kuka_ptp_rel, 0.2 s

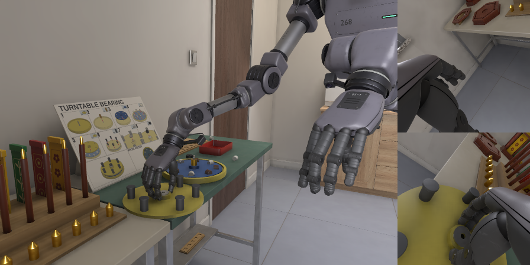R joints 34 4 41 21 -41 -30, 633 -277 24, 0 0 -100, 96 29 0, 41, tips 15 19 124, 23 75 126, 5 76 126, -13 68 122, -32 68 110. L joints 23 -11 88 -12 -74 0, 603 194 204, 0 0 -100, -100 0 0, 96, tips 15 12 123, 26 -105 124, 5 -106 125, -16 -106 122, -40 -102 103. Torso joints 573. Base. Camera 1047 419 360, -60 -78 -19, -79 61 1

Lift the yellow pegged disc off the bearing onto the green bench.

R: PTP_REL {A1 -0.03, A2 -0.01, A3 0.05, A4 -0.01, A5 -0.01, A6 0.02}
R: GRIP(56.7)
R: SET_thumb({thumb_x 0.0, thumb_y -5.8, thumb_z -0.4})
R: SET_index({index_x 0.6, index_y 4.5, index_z -1.0})
R: SET_middle({middle_x 0.0, middle_y 4.5, middle_z -1.0})
R: SET_ring({ring_x -0.7, ring_y 8.7, ring_z 0.0})
R: SET_little({little_x -1.5, little_y 9.3, little_z 0.0})
